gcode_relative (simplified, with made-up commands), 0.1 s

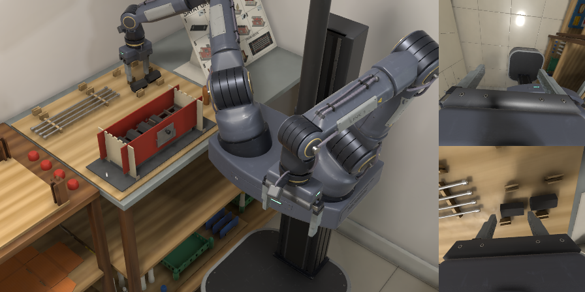R -1 -675 74, 1 0 -100, -99 12 -1, 64. L 385 221 276, 0 0 -100, 0 -100 0, 110. Base. Camera 1134 625 1178, -59 -48 -64, -64 77 2

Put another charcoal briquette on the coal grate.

T1 G91 G1 X0.0 Y0.0 Z-12.0
